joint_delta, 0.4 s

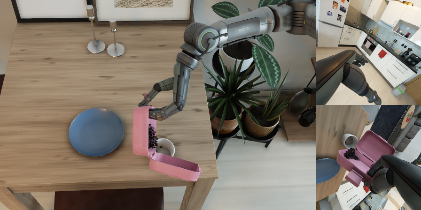R joints -10 61 118 -89 49 36, 516 -425 1015, 92 20 -35, -36 77 -52, 0, tips 19 49 146, 25 65 148, 5 63 147, -14 62 144, -33 75 130. L joints -8 67 122 14 -48 132, 596 545 1119, 78 -42 -47, -46 -89 2, 114, tips 18 13 147, 25 -124 148, 5 -124 149, -15 -125 145, -33 -123 122. Torso joints 842. Camera 533 95 1837, -6 -54 -84, -100 5 3

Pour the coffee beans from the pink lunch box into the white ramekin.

R473498503534461420500t500529486i498474486m500494497r500498499l500496499
